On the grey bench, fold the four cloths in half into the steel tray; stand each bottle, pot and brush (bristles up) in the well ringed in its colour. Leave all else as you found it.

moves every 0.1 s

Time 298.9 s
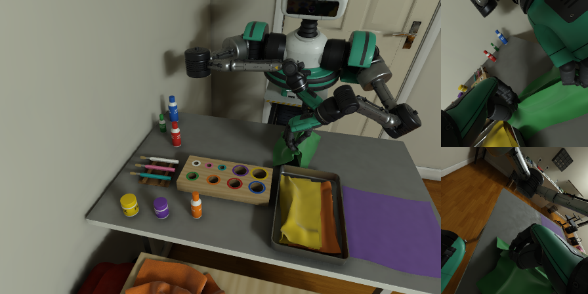C538 R579637467500600500589500454000t516543623i521556625m504552624r488550622l472552609e476594498 L559638433500600500590500457000t512452621i520445626m504443626r487451621l472449610e649625448

R498491499e499493501 L500492498
R497486498500499500500e499491502 L500486498
R496483498e497491503 L500482497
R495477498501498500500 L499476496500499500500
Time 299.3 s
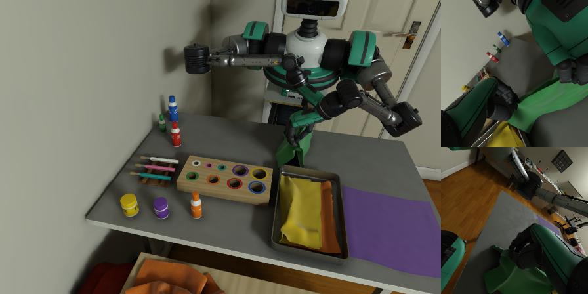C538 R578631466500600500589500455000t516543623i521556625m504552624r488550622l472552609e475591499 L559632432500600500590500457000t512452621i520445626m504443626r487451621l472449610e648623447

R494474497501498500500 L499475495
R493473494500498500500 L499473492
R491476492500498500500 L498475490500499500500
R490478489500497500500 L497478487500498500500
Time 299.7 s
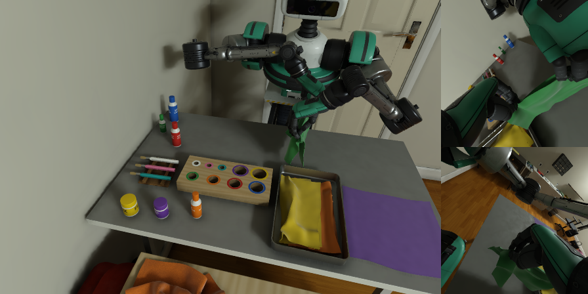C538 R575621464500600500591500458000t516543623i521556625m504552624r488550622l472552609e474588500 L558621428500600500591500459000t512452621i520445626m504443626r487451621l472449610e644618444

R489481486501496500500 L496481484500496500500
R489484483501495500500 L495484480499495500500
R488487480500494500500 L494486477499494500500
R486489478500494500500 L494488476500494500500
